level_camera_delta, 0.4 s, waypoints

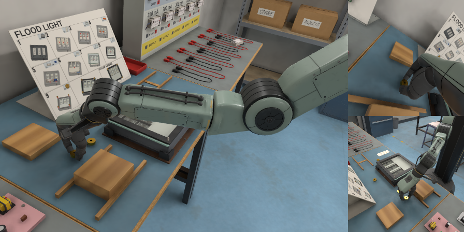R -211 559 585, 0 100 0, -76 0 65, 9, tips 20 36 148, 21 75 150, 8 54 76, -14 52 67. Base. Camera 576, 7 57 82, 99 -13 0

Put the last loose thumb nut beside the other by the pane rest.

R501504500500500501491t502515496i503484495m500500500r500500500 B500500500
